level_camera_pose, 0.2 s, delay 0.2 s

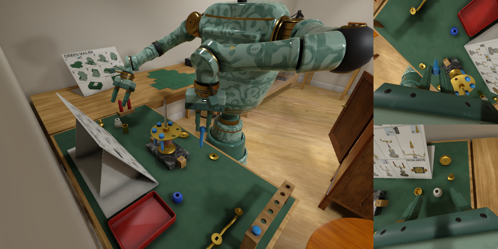R -338 412 832, -32 81 -50, -85 -1 53, 68. L 59 316 474, 1 100 2, -99 0 13, 20. Base. Camera 546, 1 54 84, 100 -3 0
R415603458468581450415499553068 L515579368501600502401500513020 B500500500

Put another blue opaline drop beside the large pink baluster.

R416603458 L504578385501600501422500562000
